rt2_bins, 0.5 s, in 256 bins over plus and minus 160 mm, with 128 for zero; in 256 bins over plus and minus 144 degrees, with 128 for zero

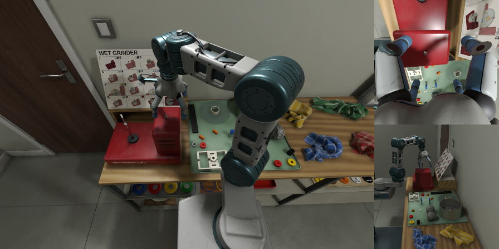R 493 230 307, 16 7 -98, 70 -71 7, 146, tips 0 -82 157, 82 0 157, 0 82 157, -82 0 157. Base. Camera 15 162 774, 62 0 -79, -1 -100 0

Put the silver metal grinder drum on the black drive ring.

0 168 30 105 130 129 115 23 128 128 128 128 128 128 128 128 128 128 128 128 128 128 128
